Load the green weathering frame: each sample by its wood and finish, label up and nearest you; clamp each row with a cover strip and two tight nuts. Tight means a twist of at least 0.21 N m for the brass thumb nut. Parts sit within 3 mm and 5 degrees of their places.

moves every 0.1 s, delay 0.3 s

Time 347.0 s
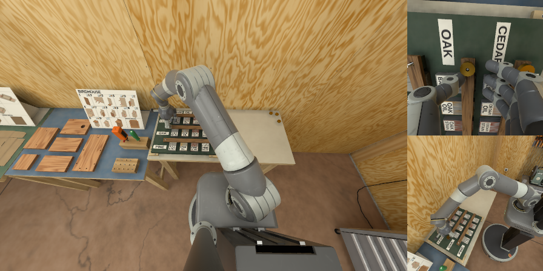C560 R440704394501600499505501600039t500466676i530527678m500528678r470528678e492575337

R473500487
R489499482t500502500
R509499483
R525500489t500499500
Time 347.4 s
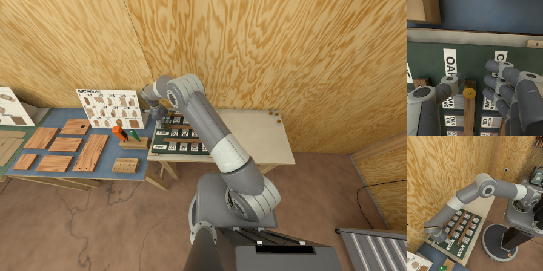C560 R426703392500600500505500600035t500470676i530528678m500528678r470528678e485580334

R534500494
R536500495r500492499
R536500497r500495499
R533501501m500491499r500499500
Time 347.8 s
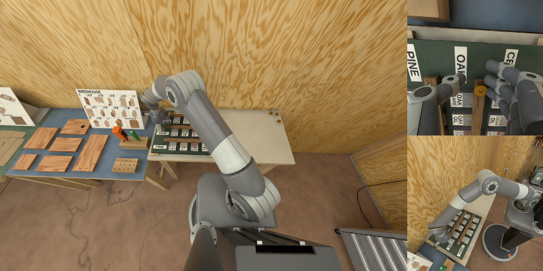C560 R435703387499600501504499600041t500470676i530528678m500534679r470530678e489572332

R529500509m500493499
R512501515i500493499m500498500
R489500519i500496499
R474501510i500499500m500501500
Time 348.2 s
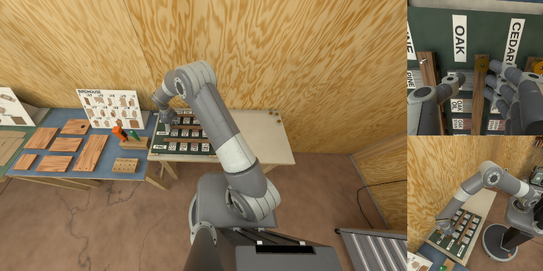C560 R447703389500600501505499600035t500469676i530531679m500528678r470528678e496567334

R470500495
R479499490
R492499495
hold
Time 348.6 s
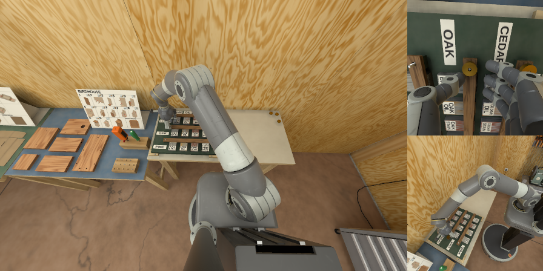C560 R437703391500600500505500600035t500469676i530528678m500528678r470528678e492573335

hold
R514500504
R524500509
R508500511
